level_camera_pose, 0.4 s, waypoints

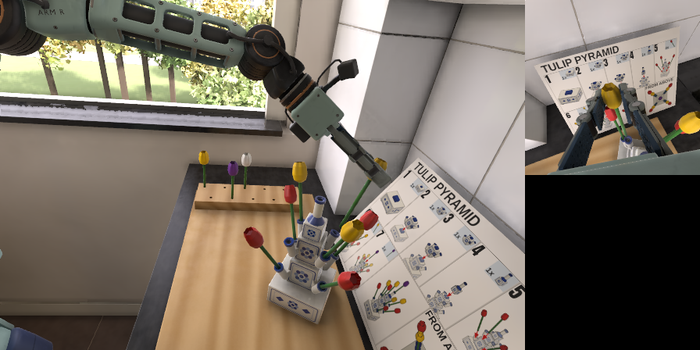R 218 242 449, 77 61 -19, -12 -15 -98, 26. Base. Camera 1468, 4 51 86, 100 -8 0
R555561362577561481488485402026 B500500500

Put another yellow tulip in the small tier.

R554562362577561481489484402018
